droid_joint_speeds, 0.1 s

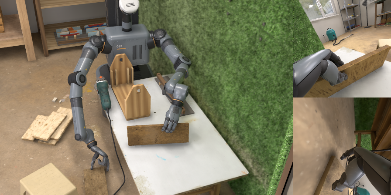R joints 63 44 -123 47 -104 -26 156, 656 -303 40, 67 -26 -69, 35 94 -2, 53, tips 17 -1 124, 28 93 125, 6 44 75, -13 40 67. L joints 71 31 -48 58 72 -50 22, 797 50 412, 4 -38 -92, -95 29 -16, 10, tips 17 -32 124, 25 -58 124, 6 -57 124, -13 -56 121. Torso joints 25. Base. Camera 2218 -424 1711, -78 20 -59, 24 97 1

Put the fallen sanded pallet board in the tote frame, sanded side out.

[-0.06, -0.20, 0.02, -0.30, 0.05, 0.10, 0.15, 0.44, 0.000, 0.000, 0.000, 0.000, 0.000, 0.000, 0.000, 0.000, 0.000, 0.000, 0.000, 0.000, 0.00, 0.00, 0.00, 0.00, 0.00, 0.00, 0.00, 1.00, 0.000, 0.000, 0.000, 0.000, 0.000, 0.000, 0.000, 0.000, 0.000, 0.000, 0.000, 0.000, 0.000, 0.000, 0.000, 0.00]
